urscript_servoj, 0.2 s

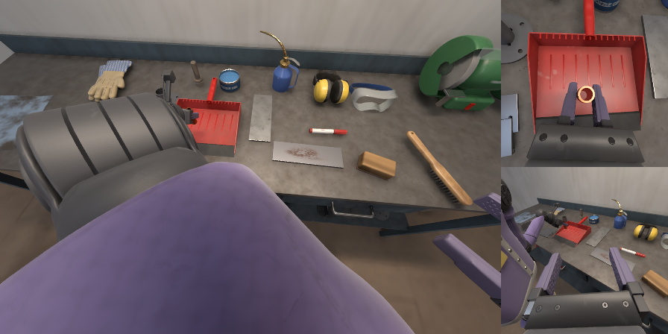R joints 10 30 14 134 -69 80 -36, 258 -81 326, 13 98 -12, 99 -13 2, 68. L joints -14 5 71 116 38 -70 156, 169 476 99, 58 44 -68, 61 -79 1, 20. Torso joints 485. Camera 65 49 507, 29 35 -89, 77 -64 0
servoj([0.1672, 0.5220, 0.2474, 2.3442, -1.2128, 1.3890, -0.6291]) # right
rq_move(0) # right
servoj([-0.2439, 0.0795, 1.2313, 2.0178, 0.6549, -1.2287, 2.7240]) # left
rq_move(179) # left
set_torso([0.485])

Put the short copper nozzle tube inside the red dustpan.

servoj([0.1698, 0.5230, 0.2472, 2.3448, -1.2119, 1.3886, -0.6263]) # right
servoj([-0.0941, 0.1063, 1.2735, 1.8908, 0.5079, -1.2035, 2.7025]) # left
rq_move(254) # left
